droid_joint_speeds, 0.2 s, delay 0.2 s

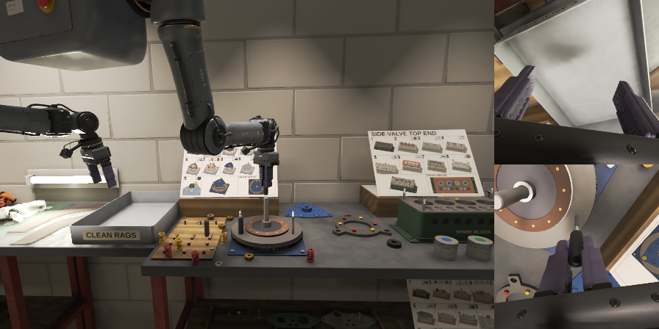R joints 9 1 10 86 -10 -95 32, 479 -308 167, 0 0 -100, 54 84 0, 17. L joints -47 11 -11 136 1 -77 -2, 203 199 207, 19 -6 -98, 28 96 0, 94. Torso joints 671. Base. Camera -474 -597 419, 92 35 -18, 35 -94 -2

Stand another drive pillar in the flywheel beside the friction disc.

[0.01, 0.03, -0.02, -0.16, 0.01, 0.15, 0.01, 1.00, 0.00, 0.00, 0.00, 0.00, 0.00, 0.00, 0.00, 0.00, 0.000, 0.000, 0.000, 0.00]
